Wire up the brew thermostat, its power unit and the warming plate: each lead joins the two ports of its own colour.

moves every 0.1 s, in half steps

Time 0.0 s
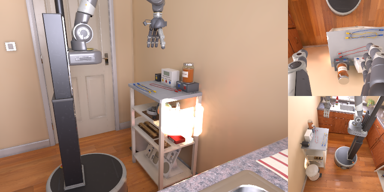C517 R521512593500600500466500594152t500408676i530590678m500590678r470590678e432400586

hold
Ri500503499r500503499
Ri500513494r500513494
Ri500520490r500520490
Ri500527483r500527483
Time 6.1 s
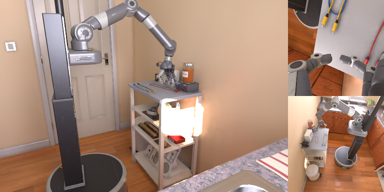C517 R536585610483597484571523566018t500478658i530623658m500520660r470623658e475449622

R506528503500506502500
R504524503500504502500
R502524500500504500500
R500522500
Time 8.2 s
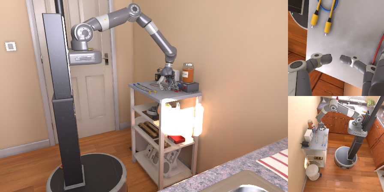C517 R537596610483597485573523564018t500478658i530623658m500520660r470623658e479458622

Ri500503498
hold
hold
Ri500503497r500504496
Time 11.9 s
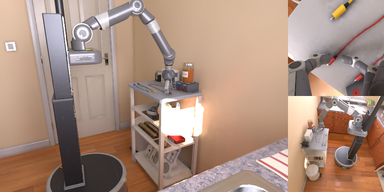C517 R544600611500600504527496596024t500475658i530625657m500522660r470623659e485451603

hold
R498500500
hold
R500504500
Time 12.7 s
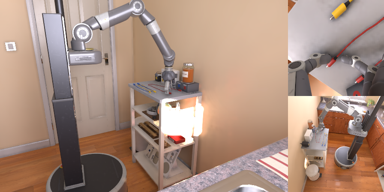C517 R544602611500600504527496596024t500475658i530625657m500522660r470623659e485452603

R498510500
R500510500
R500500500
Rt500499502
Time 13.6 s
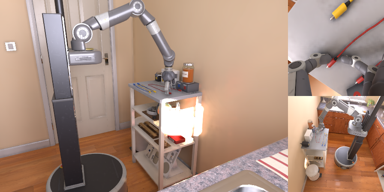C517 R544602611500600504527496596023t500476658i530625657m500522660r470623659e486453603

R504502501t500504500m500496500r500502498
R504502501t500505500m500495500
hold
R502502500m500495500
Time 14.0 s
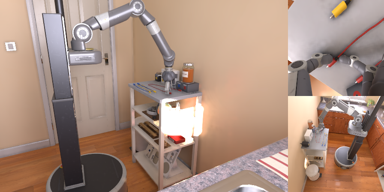C517 R544602611501600504527496596015t500480657i530625657m500518660r470622659e486453603

Rt500502500m500495500
Rt500503500m500495500
Rm500495500
Rt500503501m500495500
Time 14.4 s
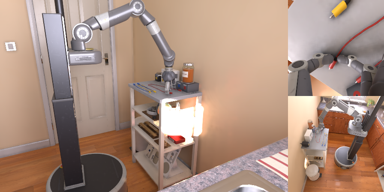C517 R544602611501600504527496596008t500482657i530625657m500513660r470622659e486453603

Rt500500501m500498499
Rt500504498i500496503m500493496r500499500
Rt500507497i500493506m500489494r500496503
Rt500508496i500493506m500488493r500493506
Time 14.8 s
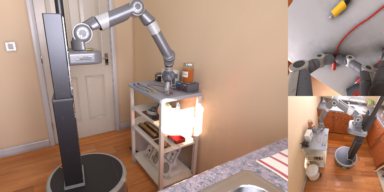C517 R544602611501600504527496596000t500485657i530621660m500508658r470619662e486453603

Rt500505498i500492506m500494497r500493505
R498492498i500492506m500493497
R498478498t500505498i500492506m500492496
R498458498t500506498i500492505m500491496r500492505
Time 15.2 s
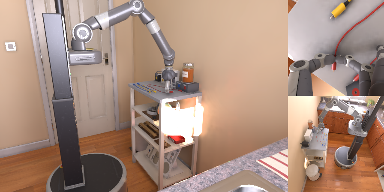C517 R544599611501600504527496596000t500486657i530611668m500507659r470612667e485451602

R500444500t500504499i500492505m500494498r500492505
R500442500t500503499i500494504m500495498r500492505
R500450500500500500500t500504499i500493504r500492505
R500470500i500496502r500493504
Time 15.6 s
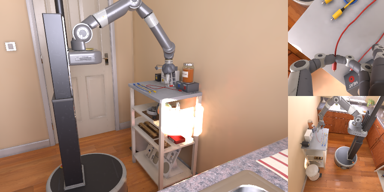C517 R544587611502600504527495596000t500486658i530602674m500507660r470602673e481443602

hold
R500500500t500504498i500498501m500494497r500497501
hold
R499498504500498500500i500497501r500497501
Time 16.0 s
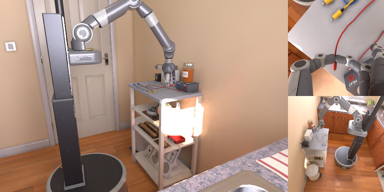C517 R544587611501600504527496596000t500487658i530599675m500507660r470598675e480442602

R490488521500490498500
R480478543501480496500
R470470564501470494500i500497501r500498501
R464466577501464492500
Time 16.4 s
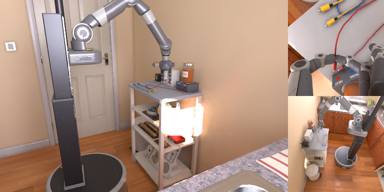C517 R540583620504600505513494599000t500487658i530597675m500507660r470596676e476437604

R460470584503462492500t500505498m500492496
R460478586505460493500t500506497m500491495
R460490586505460493500m500490494e478484518
R462502587505460493500t500507496m500488493e486496522
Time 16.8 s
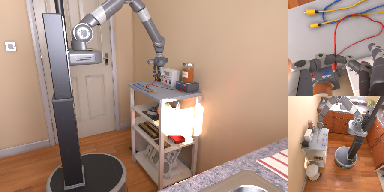C517 R530578641508599511479491597000t500487658i530595676m500507660r470595676e470431608

R466522585507462495500m500490494e500512520
R475536583507464495500m500488493e514528521
R490546575505470497500t500508495m500487492e522542522
R506552568504476499500t500509495m500486492
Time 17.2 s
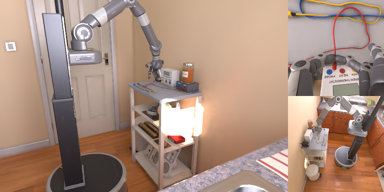C517 R526585657507598516457489589000t500487658i530595676m500507660r470595676e472437613

R520556558502482498500
R528556550502488498500
R527546540502492498500
R522534526502494498500
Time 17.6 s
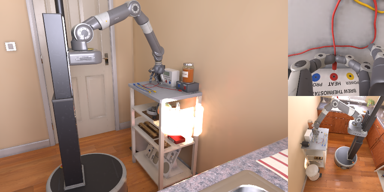C517 R531596668506598517447488584000t500487658i530595676m500507661r470595676e478451619

R512516512t500508495m500488492
Rt500507496m500489494
Rm500490494r500499500
R500500498t500505497m500493496
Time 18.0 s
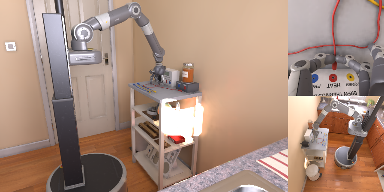C517 R532599670506598518446488583000t500487658i530595676m500507661r470594677e479454619

hold
R500500500
Rr500501500
R504498503
R511496506
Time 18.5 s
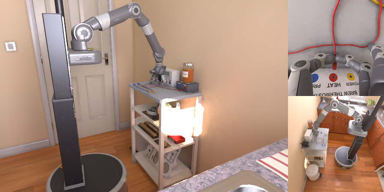C517 R533598670506598518446488583000t500487658i530595676m500507661r470595676e479454619

R517494509
R519494509
R517496507
R511498504
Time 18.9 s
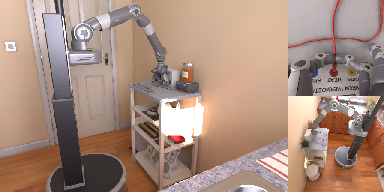C517 R537597672506598518446488583000t500487658i530595676m500507661r470595676e480456620

R509498504
R507498505
R505496505500500498500
R504490503503498494500
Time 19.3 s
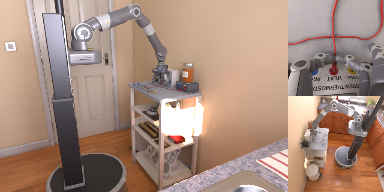C517 R538597673507598518446488583000t500487658i530595676m500507661r470595676e480457620

R502486502503496492500t500506497m500492495
R502484502505496493500t500507496m500490494
R501484504505496493500m500489493
R504482503505496493500t500509494m500487492
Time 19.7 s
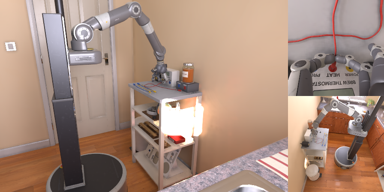C517 R537595673510597521444488582000t500486659i530595676m500507661r470595676e479453618

R507484505505496493500t500510494m500486492
R511488506503498494500m500485491
R517492509t500511493
R520492512503500496500
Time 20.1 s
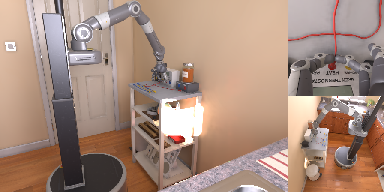C517 R537594673512597523442488581000t500485660i530595676m500507661r470595676e479452617

R524492513503500494500
R522492512503500494500
R524490513
hold
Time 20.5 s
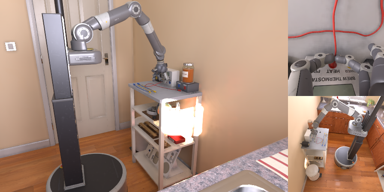C517 R539594674513596524443488581000t500485661i530595676m500507660r470595676e479453617

hold
hold
R513492506
R507492505500498498500
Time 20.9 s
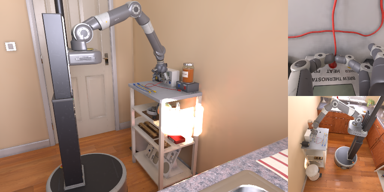C517 R539594674514596524443488581000t500485661i530595676m500507660r470595676e479453617

R502494502500498500500
R498496500500498500500
hold
R498496500498500500500
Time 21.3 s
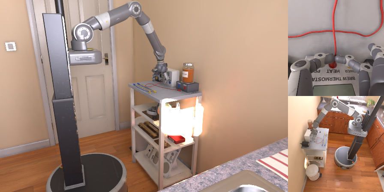C517 R539594674513596524442488581000t500485661i530595676m500507661r470595676e480452617

hold
R498496500500500500500
R500500500
hold
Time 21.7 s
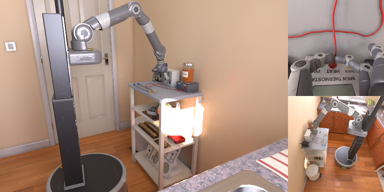C517 R539594674513596523442488581000t500485661i530595676m500507661r470595676e479453617

R498498500
hold
Rt500512492
Rt500509493i500505498m500490493r500506497
Rt500503495i500518490m500500497r500517491
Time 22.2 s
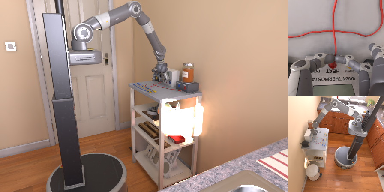C517 R539594674513596523442488581000t500485661i530596676m500507661r470596676e479452617

Rt500497497i500522487m500509499r500521488
Rt500496498i500520486m500510500r500519488
R500498500t500495498i500514489m500509501r500512491
Rt500497499i500509493
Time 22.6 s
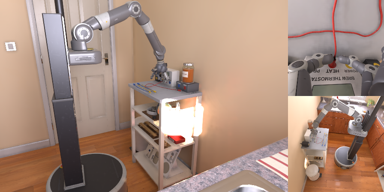C517 R539593674513596523442488581012t500481658i530622659m500516660r470620662e479452617

Rt500499500r500505496
R500498498t500498500m500502500r500504496
R491480492m500502500
R481458484498504500500r500504496
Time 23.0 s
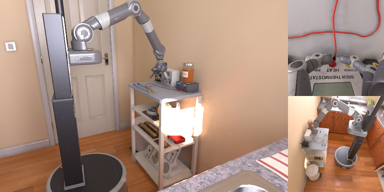C517 R538591673513596523442488581016t500479657i530625657m500519660r470621661e479451617

R475444461494518501500
R473444434487532502500t500499501
R479452417483544503500
R485462406481554505500
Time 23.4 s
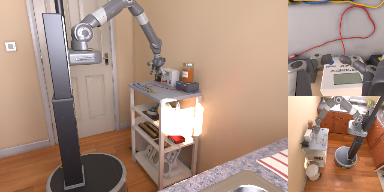C517 R533580658516598510466496594017t500478658i530625657m500519660r470621660e468437619

R491476403478560508500r500505496
R499488402478562510500
R507496406479560513500r500502498
R513500409481560515500e505530527
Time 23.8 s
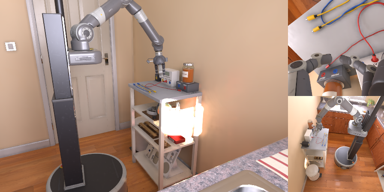C517 R533577636508599490511509599018t500478658i530625657m500519660r470625657e462435624

R520502410483562515500e521542520
R523504417485560518500e536548504
R523504427487552516500e542546491
R521502443492542513500e537540486
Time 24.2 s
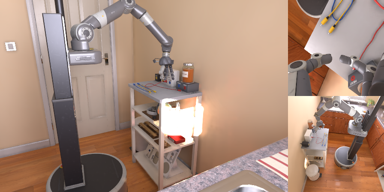C517 R537577619490598480549522584018t500478658i530625657m500519660r470624657e469444625

R512500466495524507500
R504500489497508504500
hold
hold
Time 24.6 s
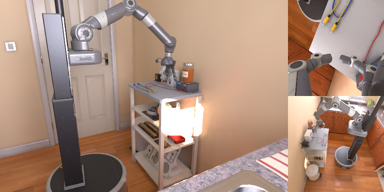C517 R538578616486597479554525580018t500478658i530625657m500519660r470624657e472447624

R500500500
hold
R498508502500502498500
R495528503500506500500
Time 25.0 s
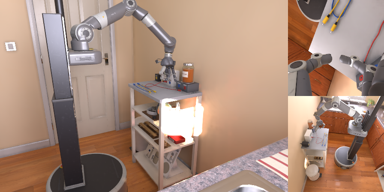C517 R538579616487597480555524580018t500478658i530625657m500519660r470624657e472447625

R493548503500508500500
R495564503502508500500
R495566505502506500500
R495554503500504500500
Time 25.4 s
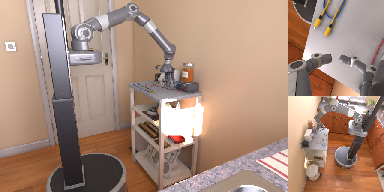C517 R536592617484597481559525577018t500478658i530625657m500519660r470624657e476456626

R496534497500502498500
R492514488
R482502476i500502498
R474500467
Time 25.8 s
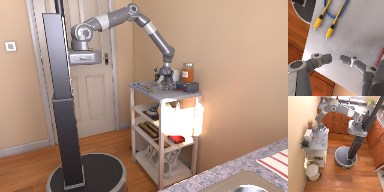C517 R534595614485597481560524576018t500478658i530626656m500519660r470625656e476457625

R468500462i500499501
R467500459i500499501
R467500457
R467500457i500502498e495482493
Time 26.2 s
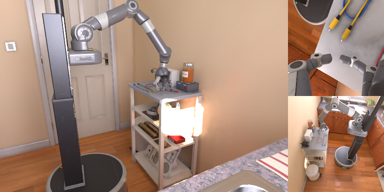C517 R527595605486597482560523576018t500478658i530625657m500519660r470625657e476451622

R467500457i500499500
R467500459
R469500460i500501499
R472500464
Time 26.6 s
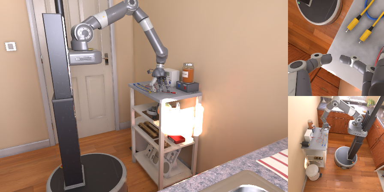C517 R521595597486597482560523577018t500478658i530623659m500519660r470625657e475447619

R480494476
R492474490i500503497
R509454504500494498500i500502498
R531446518507486495500
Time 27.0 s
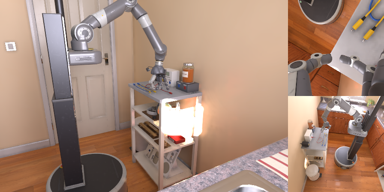C517 R520588595488598482558522579018t500478658i530623658m500519660r470625657e473441617

R552452528512478492500
R567466535516472491500
R574484542520468491500
R578498543520468489500
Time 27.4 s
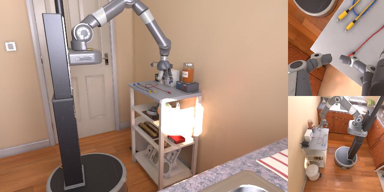C517 R533582602496600491543510590018t500478658i530623658m500519660r470625657e473437609

R572506538520470491500
R557508531518476493500e529520465
R539508521513484494500
R519506509507492497500
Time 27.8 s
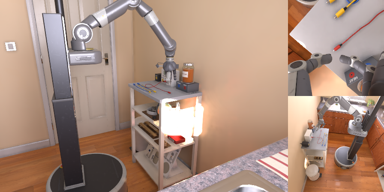C517 R546584609501600504525496597018t500478658i530623658m500519660r470625657e479441602

hold
R498500500
hold
hold
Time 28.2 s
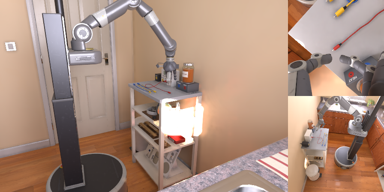C517 R546584609501600504525496597018t500478658i530623658m500519660r470625657e480441602

R496518509500498500500t500498500m500503500
R495536517t500494500m500506500
R494548521500498500500m500506500
R496548520500496500500
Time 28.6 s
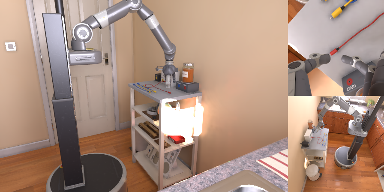C517 R545592613501600504523496597028t500473658i530623658m500525660r470625657e482445603

R497548514
R498544510
R497536506
R500526502
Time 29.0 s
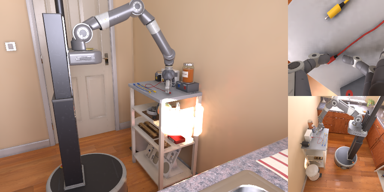C517 R545601615501600504522496597030t500472658i530623658m500526660r470625657e485452605

R500514500
hold
hold
Rt500506500i500501499m500496500
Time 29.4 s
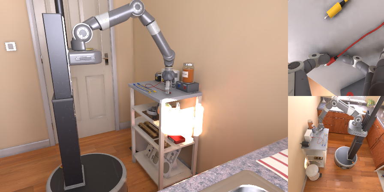C517 R545602615501600504522496597030t500473657i530623658m500526660r470625657e485454605

Rm500495500
Rm500495500
Rt500503501i500502498m500495500
Rm500495500
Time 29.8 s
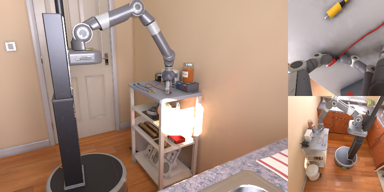C517 R545602615501600504522496597018t500478657i530622659m500520660r470625657e485454605

Rt500502501m500495500
R500502500t500503500m500495500
Rt500504500m500495500
Rt500504500m500495500
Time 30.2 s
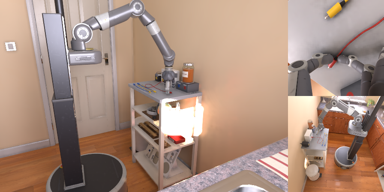C517 R545602615501600504522496597009t500481658i530622660m500514660r470625657e485454605

Rt500504500m500495500
Rt500501499m500497498r500499501
Rt500504498i500499500m500491495r500494505
Rt500507496i500495504m500487492r500493506
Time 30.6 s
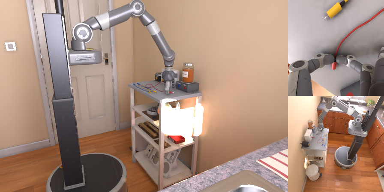C517 R544602615501600504522496597001t500484657i530619662m500508658r470621660e485454605

Rt500505498i500493506m500492496r500492506
R500498500t500502500i500494504m500498500r500492506
R500490498t500503499i500495504m500497499r500492506
R500478498i500495503m500495498r500492505
